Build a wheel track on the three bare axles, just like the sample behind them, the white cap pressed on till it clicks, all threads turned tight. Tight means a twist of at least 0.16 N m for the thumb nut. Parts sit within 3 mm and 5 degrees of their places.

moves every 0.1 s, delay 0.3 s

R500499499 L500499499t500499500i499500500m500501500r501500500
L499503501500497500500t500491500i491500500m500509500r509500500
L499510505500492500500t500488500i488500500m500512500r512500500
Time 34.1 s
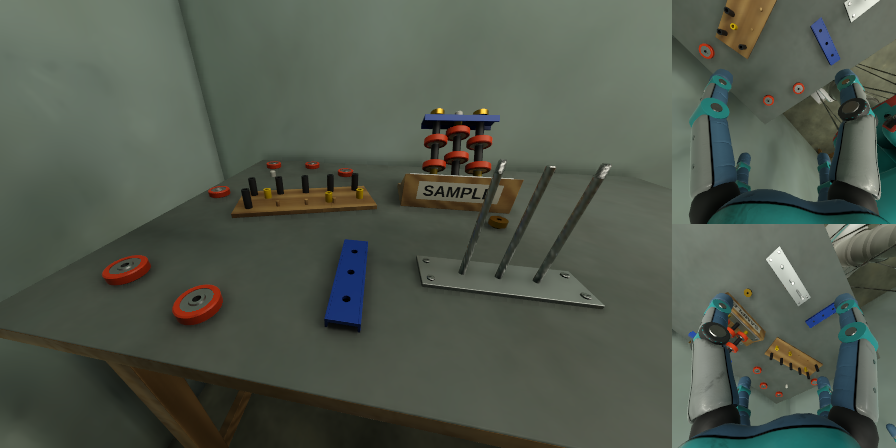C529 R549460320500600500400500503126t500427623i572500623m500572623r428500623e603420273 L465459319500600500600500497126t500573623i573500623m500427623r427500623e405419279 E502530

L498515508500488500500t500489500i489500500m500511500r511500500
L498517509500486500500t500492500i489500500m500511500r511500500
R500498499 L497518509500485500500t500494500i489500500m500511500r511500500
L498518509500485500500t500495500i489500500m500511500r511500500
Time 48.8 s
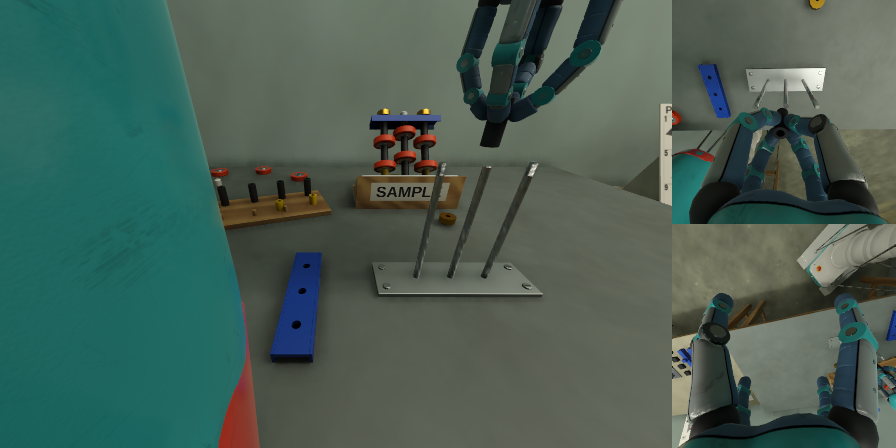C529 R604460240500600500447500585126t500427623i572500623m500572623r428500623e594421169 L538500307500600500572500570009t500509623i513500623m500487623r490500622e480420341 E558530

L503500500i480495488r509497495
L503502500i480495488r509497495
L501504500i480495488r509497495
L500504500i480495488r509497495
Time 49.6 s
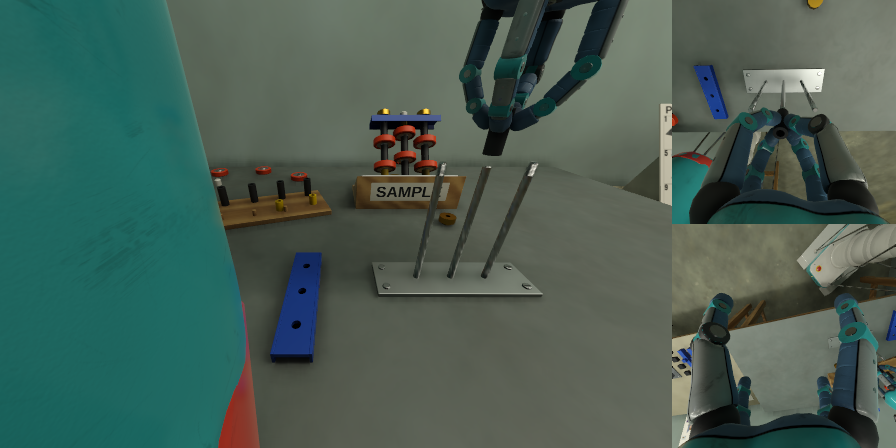C529 R604460240500600500447500585126t500427623i572500623m500572623r428500623e594421169 L540502308500600500572500570009t500509623i513500623m500487623r490500622e482421341 E558530

L499503500i480495488r509497495
L499503500i480495488r509498495
L499503499i480495488r509498495
L499502499i480495488r509498495
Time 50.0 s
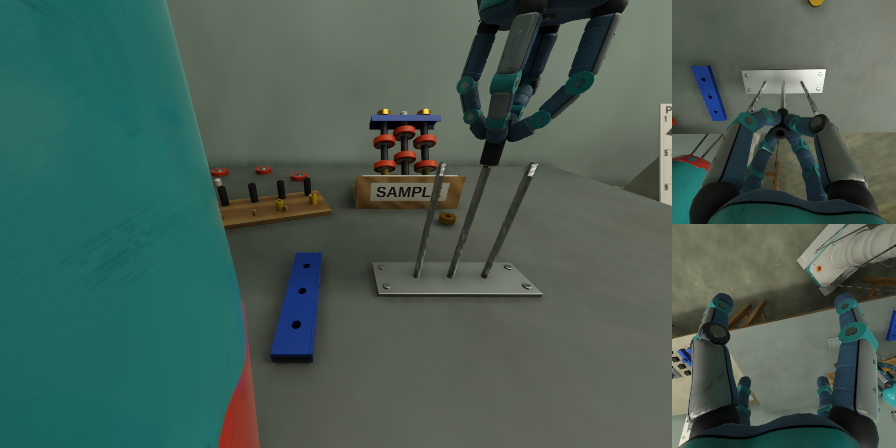C529 R604460240500600500447500585126t500427623i572500623m500572623r428500623e594421169 L540505308500600500572500570009t500509623i513500623m500487623r490500622e483421342 E558530

Li480495488r509498495
Li480495488r509498496
Li480495488r509498496
L500504500i480495488r509498495
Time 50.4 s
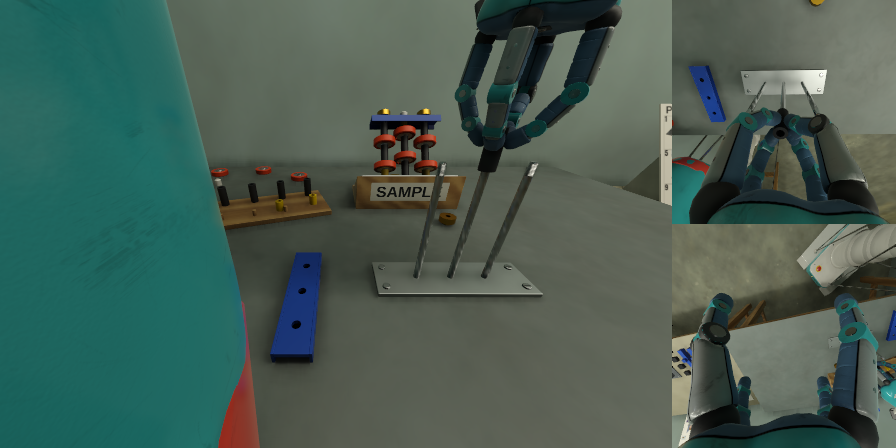C529 R604460240500600500447500585126t500427623i572500623m500572623r428500623e594421169 L540506308500600500572500570009t500509623i513500623m500487623r490500622e483422342 E558530

L500521500i480495488r509498495
L499537500i480495488r509498495e517512501
L499544499i480495488r509498495
L499542499t500493496i487497493m500514492r506498497
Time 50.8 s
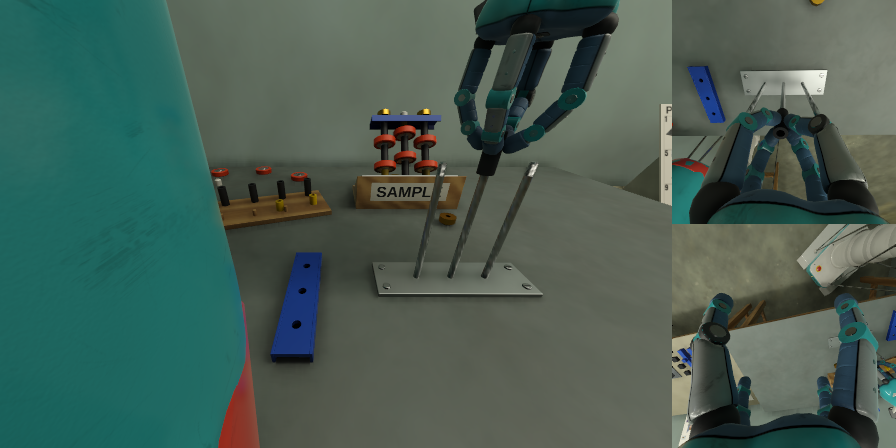C529 R604460240500600500447500585126t500427623i572500623m500572623r428500623e594421169 L540508308500600500572500570009t500509623i513500623m500487623r490500622e484422342 E558530

L498530499t500498499i497499498m500504498r502500499
L498516499t500501500i501500500m500499500r499500500
L498506499t500502500i502500500m500498500r498500500
L499498499t500503500i503500500m500497500r497500500
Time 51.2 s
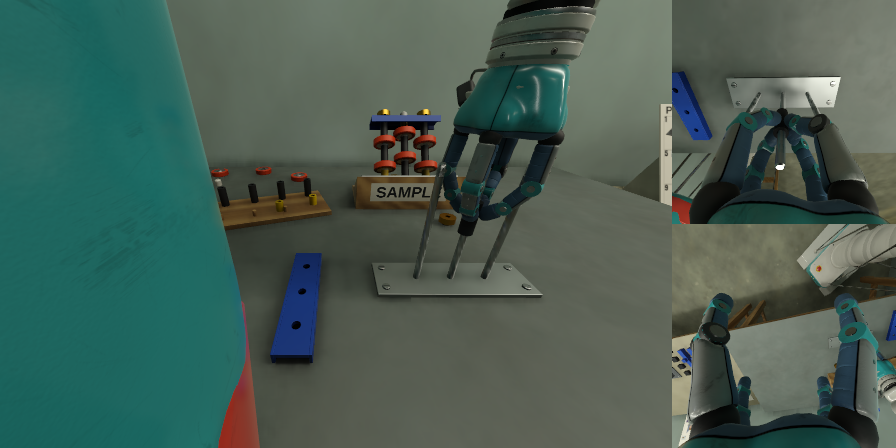C529 R604460240500600500447500585126t500427623i572500623m500572623r428500623e594421169 L540526308500600500572500570010t500510623i514500623m500486623r490500622e492429342 E558530

L499486500t500506500i505500500m500495500r495500500
L500473500t500507499i505500500r494500500
L500460500i501500500m500498500
L498452500t500502500
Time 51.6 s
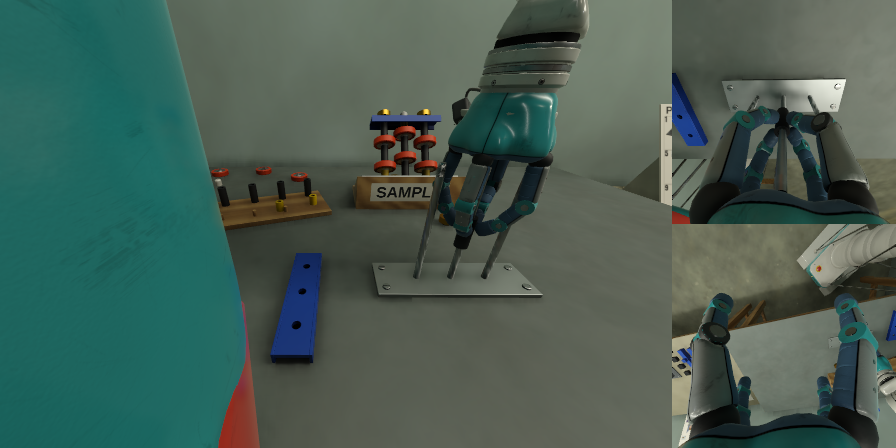C529 R604460240500600500447500585126t500427623i572500623m500572623r428500623e594421169 L540528307500600500572500570016t500514623i517500623m500484623r487500623e494431343 E558530

L495453502i499500500e475480498
L488462507500501500500
L475479517500502500500
L462495526500503500500
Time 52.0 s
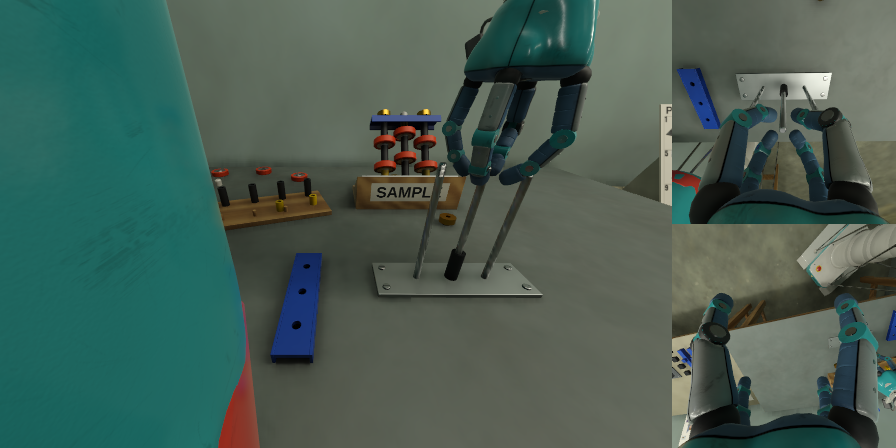C529 R604460240500600500447500585126t500427623i572500623m500572623r428500623e594421169 L539512308500600500572500570025t500519623i519500623m500481623r482500623e486425343 E558530

L453508531500503500500
L449516533500503500500
L448521533500503501500e441523513
L449523533500503501500e439529509
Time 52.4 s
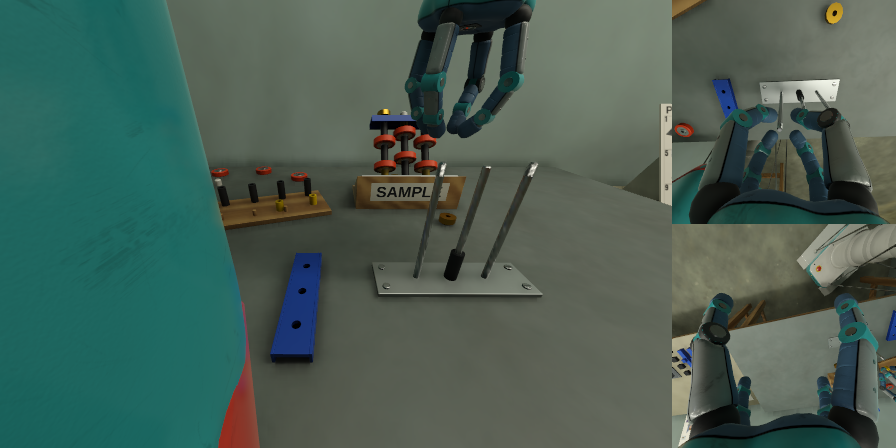C529 R604460240500600500447500585126t500427623i572500623m500572623r428500623e594421169 L527505316501600500574500567025t500519623i519500623m500481623r482500623e471422346 E558530

L450524533500504500500e436537504
L450524533500504500500
L450524533500503500500
L451524532501503500500
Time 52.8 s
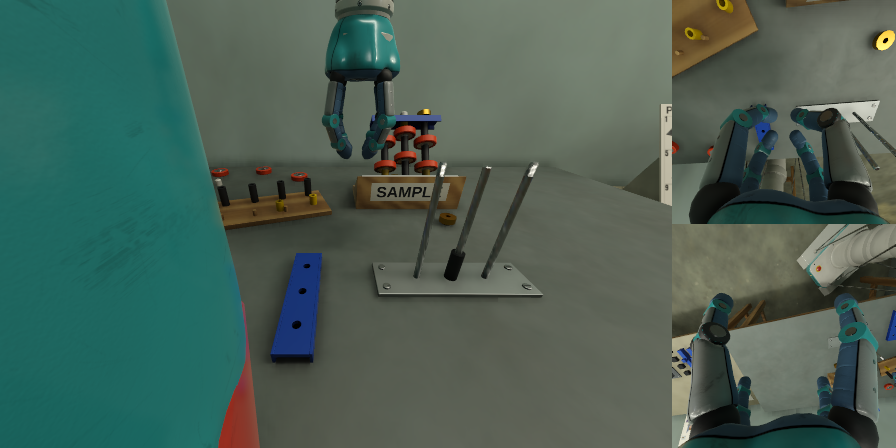C529 R604460240500600500447500585126t500427623i572500623m500572623r428500623e594421169 L505514331500600499577500564025t500519623i519500623m500481623r482500623e444433352 E558530

L454523531501503500500
L458520528e465513478
L466516523500502501500
L476511516
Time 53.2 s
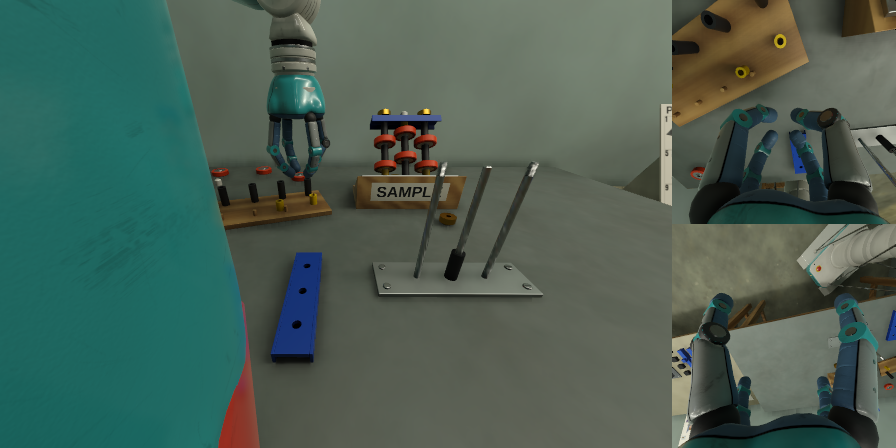C529 R604460240500600500447500585126t500427623i572500623m500572623r428500623e594421169 L484525345501600500580500560025t500519623i519500623m500481623r482500623e418448348 E558530

L489504508500501500500
L497500502
hold
hold
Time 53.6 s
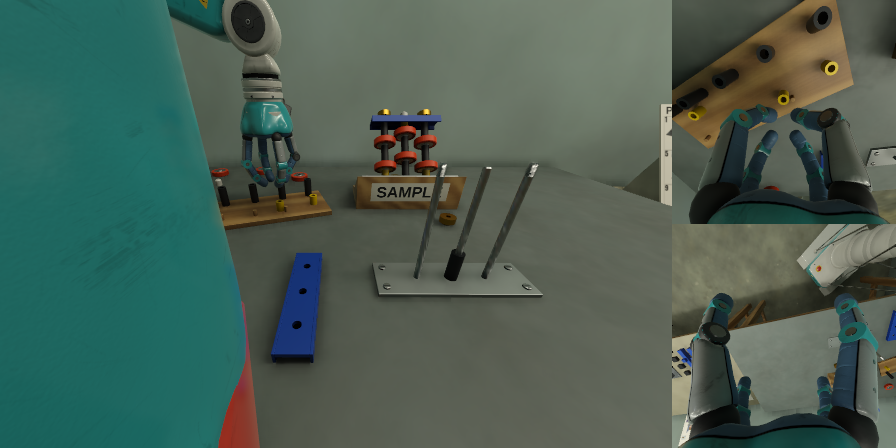C529 R604460240500600500447500585126t500427623i572500623m500572623r428500623e594421169 L471532354500600499581501558025t500519623i519500623m500481623r482500623e406452340 E558530

hold
hold
hold
L500499500
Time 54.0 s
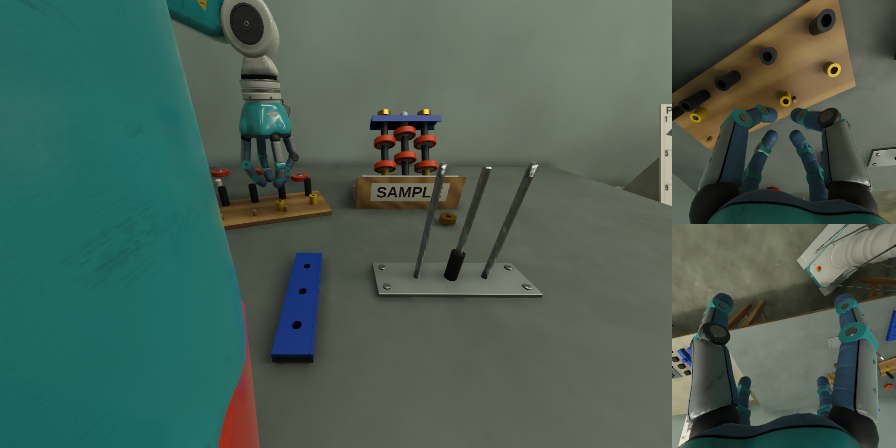C529 R604460240500600500447500585126t500427623i572500623m500572623r428500623e594421169 L471532354500600499582500558025t500519623i519500623m500481623r482500623e405452339 E558530

hold
hold
L501508502500508500500
L502517505500516500500
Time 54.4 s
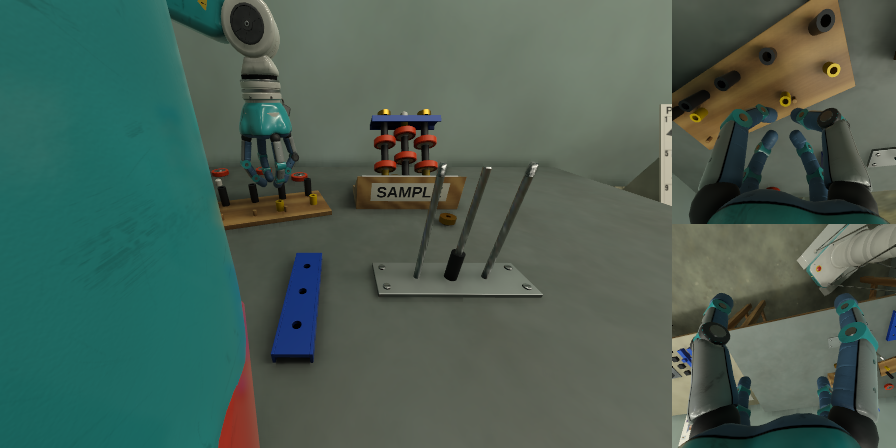C529 R604460240500600500447500585126t500427623i572500623m500572623r428500623e594421169 L471532354500600500582500558025t500519623i519500623m500481623r482500623e405452339 E558530

L502522505500518500500
L501523503500516500500t500496500i496500500m500503500r503500500
L500519501501509499500t500495500i495500500m500504500r504500500
L499514500501503499500t500495500i495500500m500504500
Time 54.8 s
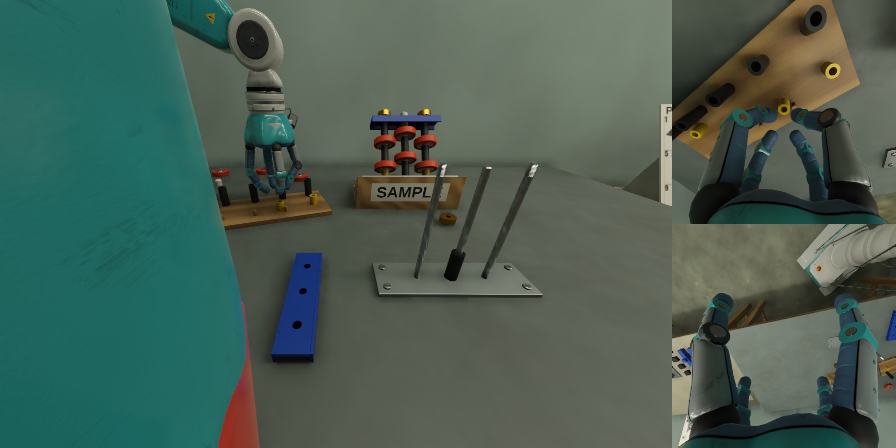C529 R604460240500600500447500585126t500427623i572500623m500572623r428500623e594421169 L472537355500600499589501545025t500519623i519500623m500481623r482500623e408451342 E558530

L499507499t500495500i495500500m500505500r504500500
Lt500495500i495500500m500505500r504500500
Lt500495500i495500500m500505500r504500500
L499497500t500499499i498500499m500501499r501500500
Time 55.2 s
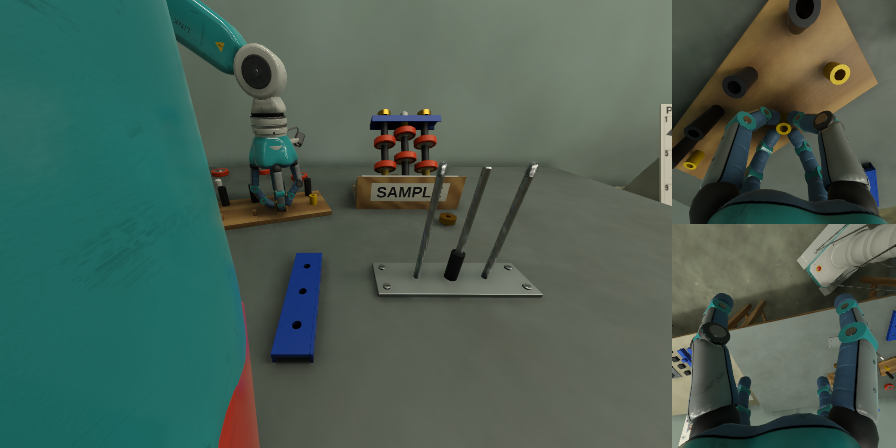C529 R604460240500600500447500585126t500427623i572500623m500572623r428500623e594421169 L472545356500600500594500534016t500514623i515500623m500484623r485500623e413450345 E558530

L500487500500499500500t500494496i491500495m500509495r508500496e496496496
L502474498500498500500t500489493i484500490m500516490r515500491
L510464489500496500500t500486492i480500488m500520488r519500488
L521459481500494500500m500519489
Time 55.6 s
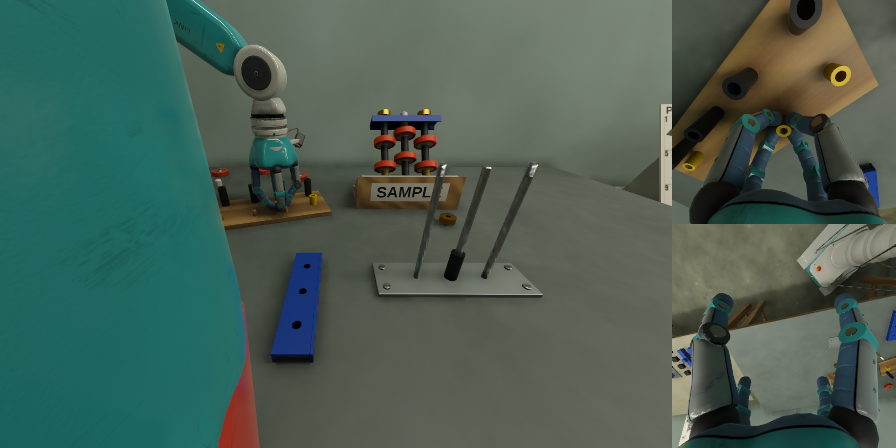C529 R604460240500600500447500585126t500427623i572500623m500572623r428500623e594421169 L472544356500600500594500535012t500512624i512500624m500486624r487500623e413450345 E558530

L531461473500492500500t500489494i484500491m500516492r515500492
L538465467500491500500t500490495i486500492m500514493r513500493
L542469463500491501500t500491495i487500493m500513493r512500494
L543473462499491500500
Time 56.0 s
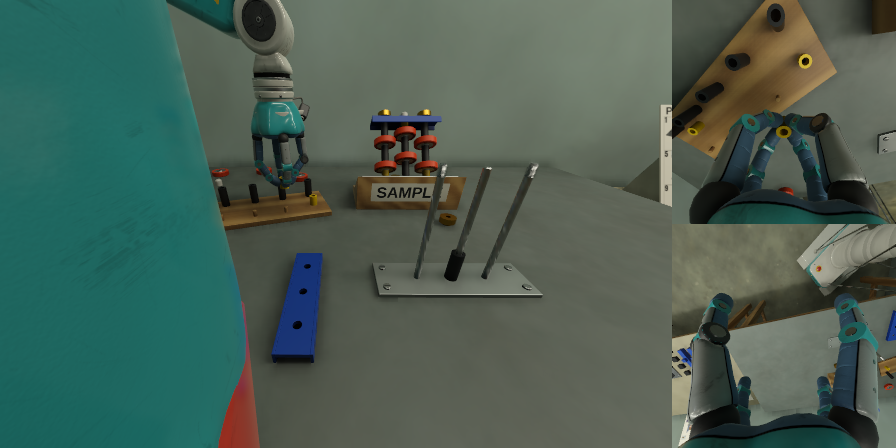C529 R604460240500600500447500585126t500427623i572500623m500572623r428500623e594421169 L479529350500600500591500541009t500510623i511500623m500488622r488500622e411449343 E558530

L543475461499491500500
L543475461500490500500
L544475460500490500500e564479507
L544477461500491500500
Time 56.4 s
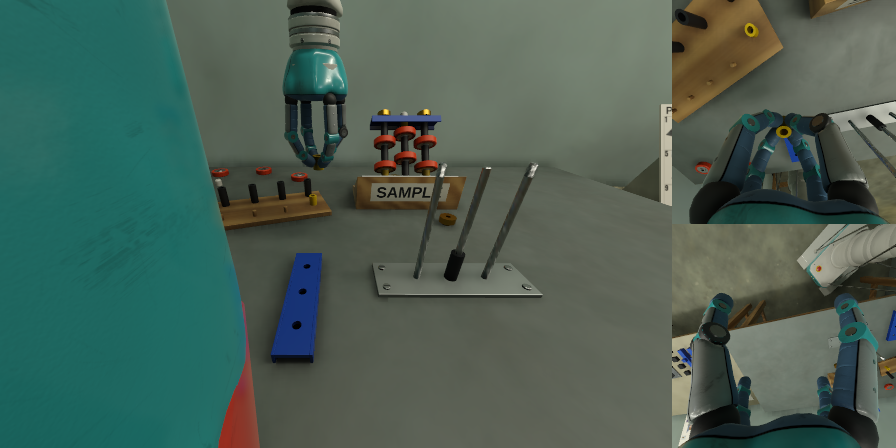C529 R604460240500600500447500585126t500427623i572500623m500572623r428500623e594421169 L497517335500600500585500553010t500511623i511500623m500488623r488500622e426445351 E558530

L541480464500492500500
L536484467500492499500
L528491474500494499500
L521498481499496500500
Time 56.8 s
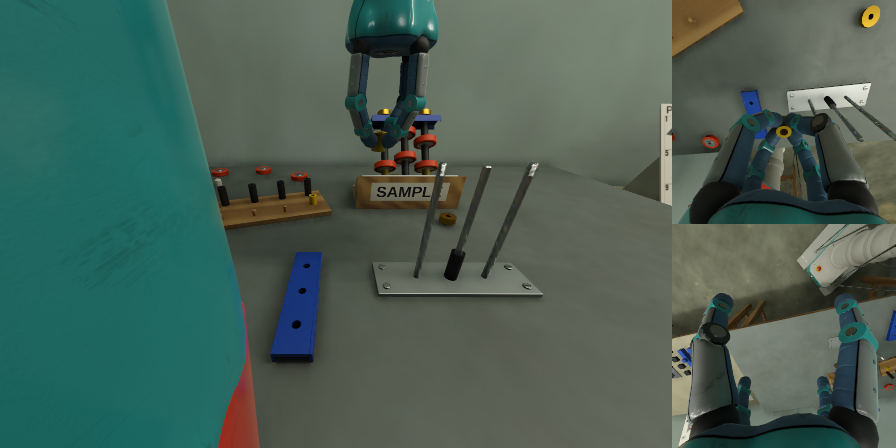C529 R604460240500600500447500585126t500427623i572500623m500572623r428500623e594421169 L516507318499600500577500564010t500511623i511500623m500488623r488500622e453437355 E558530

L511504489499497500500
L504506496
L500503499
hold
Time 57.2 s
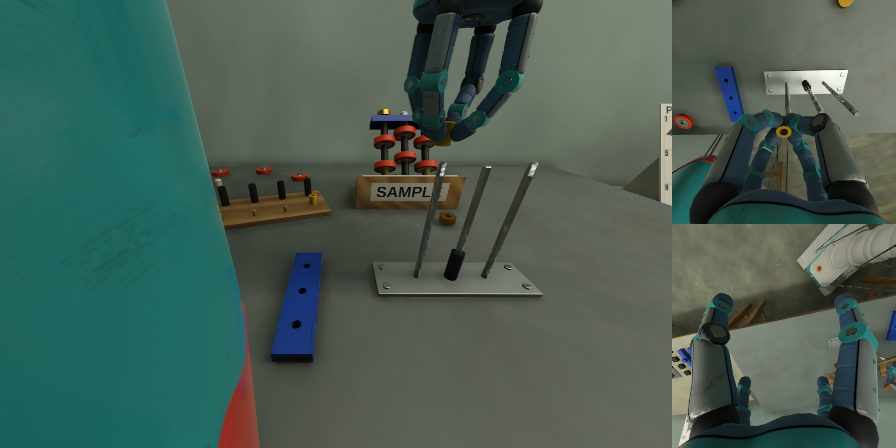C529 R604460240500600500447500585126t500427623i572500623m500572623r428500623e594421169 L527505308499600500572501570010t500511623i511500623m500488623r488500622e472433352 E558530

hold
hold
L499499500
hold
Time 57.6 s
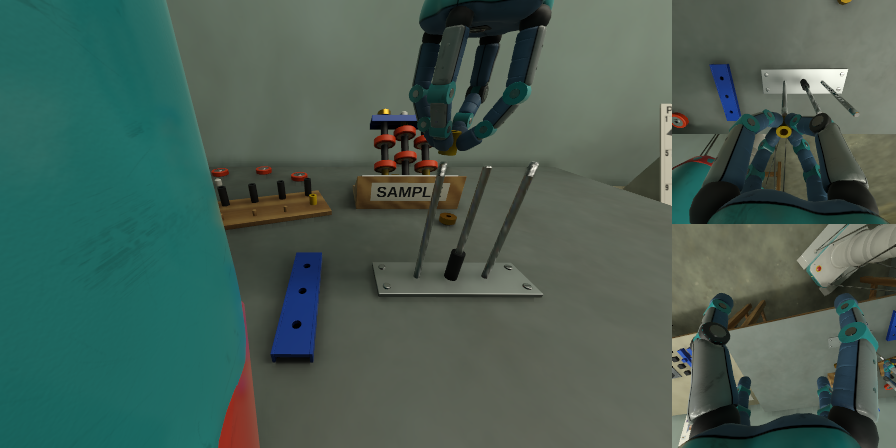C529 R604460240500600500447500585126t500427623i572500623m500572623r428500623e594421169 L528506307500600500571501570010t500511623i511500623m500488623r488500622e474433352 E558530

hold
L499499500
hold
hold
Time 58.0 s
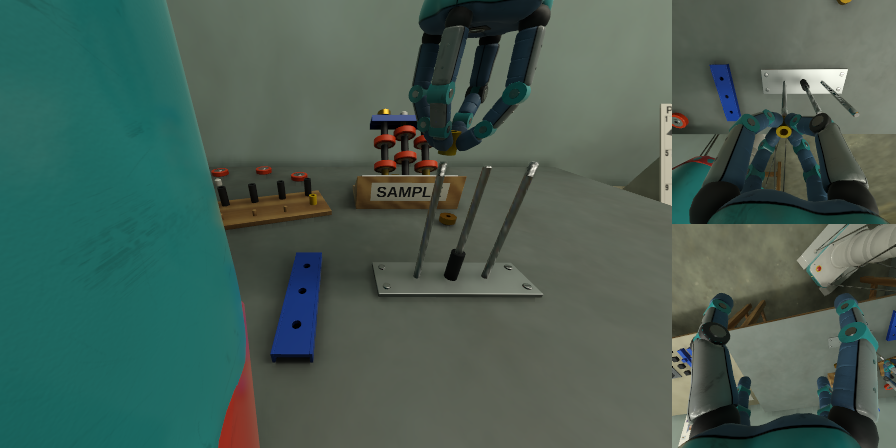C529 R604460240500600500447500585126t500427623i572500623m500572623r428500623e594421169 L528506307500600500571500570010t500511623i511500623m500488623r488500622e474433352 E558530

L499499499
hold
L499500500
L500501501
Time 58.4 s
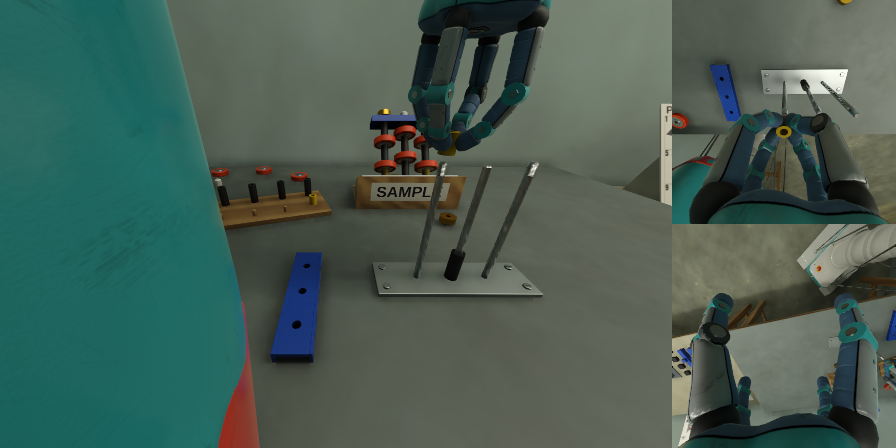C529 R604460240500600500447500585126t500427623i572500623m500572623r428500623e594421169 L528506307500600500571500570010t500511623i511500623m500488623r488500622e474433352 E558530

L500502501
L500503500m499513493r513500493e502499499
L499505500
L499505500
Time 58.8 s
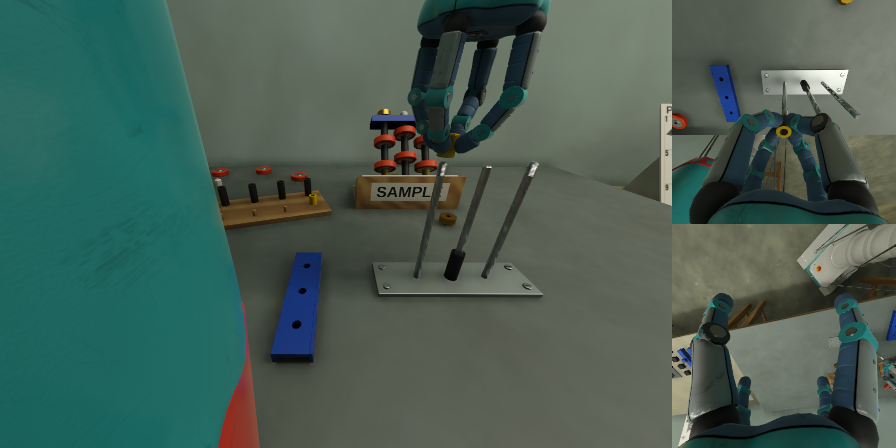C529 R604460240500600500447500585126t500427623i572500623m500572623r428500623e594421169 L528507308500600500571500570010t500511623i511500623m500488623r488500622e474434352 E558530

L499504500
L499503499
hold
hold
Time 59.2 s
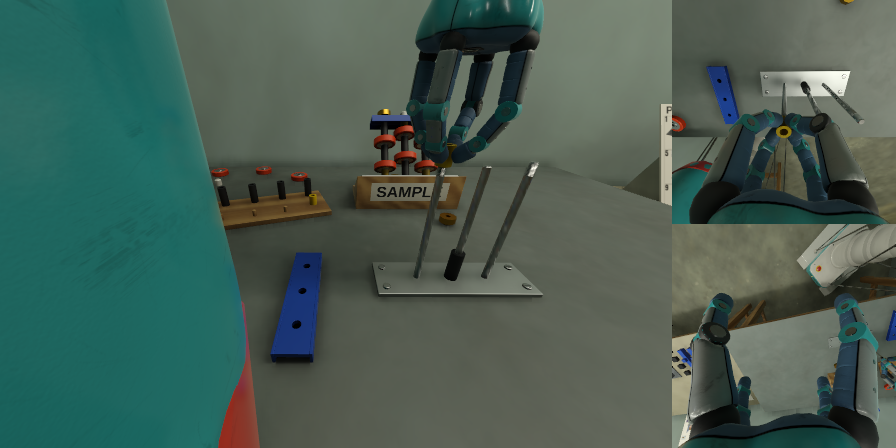C529 R604460240500600500447500585126t500427623i572500623m500572623r428500623e594421169 L528509308500600500571500570010t500511623i511500623m500488623r488500622e475434352 E558530

hold
L499514499
L499529499
L499536499
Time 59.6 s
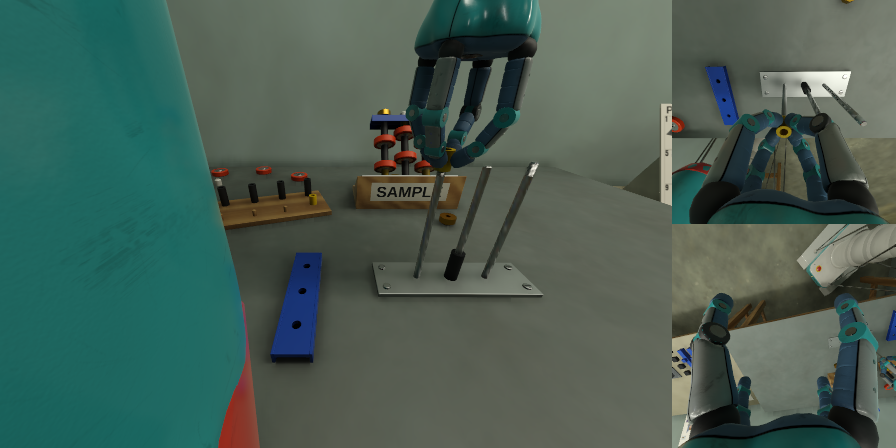C529 R604460240500600500447500585126t500427623i572500623m500572623r428500623e594421169 L528510308500600500571500570010t500511623i511500623m500488623r488500622e475434352 E558530

L499535499t500493496i490500494m499511494r511500494
L499527499t500498499i496500498m500504498r504500498e511512501
L499516499t500501500i501500500m500499500r499500500
L499507499t500502500i502500500m500498500r498500500
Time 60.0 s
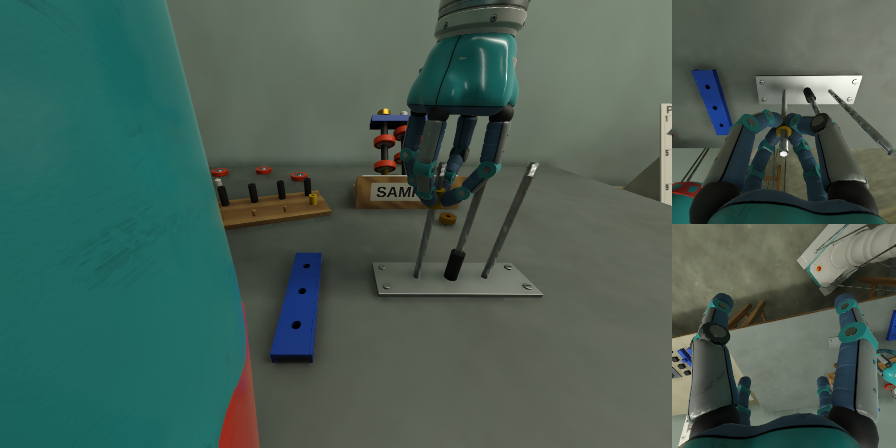C529 R604460240500600500447500585126t500427623i572500623m500572623r428500623e594421169 L528520308500600500571501570010t500511623i511500623m500488623r488500622e478439353 E558530

L499501500t500503500i503500500m500497500r497500500
L499489500t500504500i504500500m500496500r496500500
L499475500t500505500i505500500m500496500r495500500
L499460499t500504500r497500500
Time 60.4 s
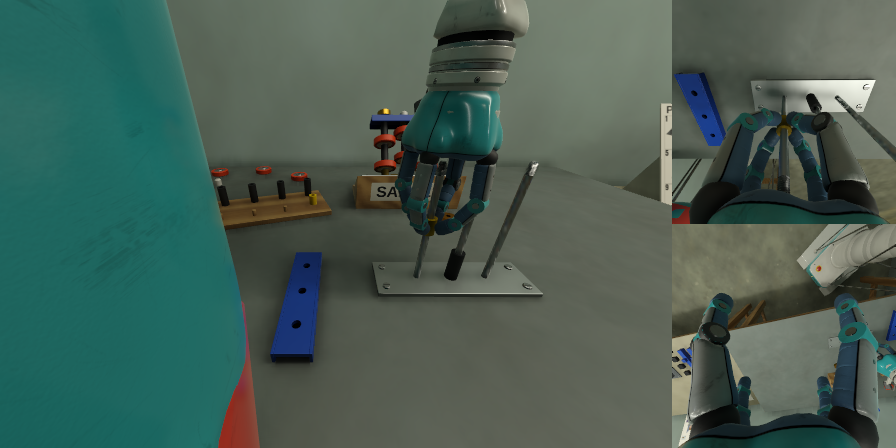C529 R604460240500600500447500585126t500427623i572500623m500572623r428500623e594421169 L528529308500600500571500570013t500513623i513500623m500486623r486500623e482443354 E558530

L499451500i503500500m500498500
L497453504
L494461511t500504500i505500500m500495500r496500500
L486477526t500512500i512500500m500487500r487500500e464495504
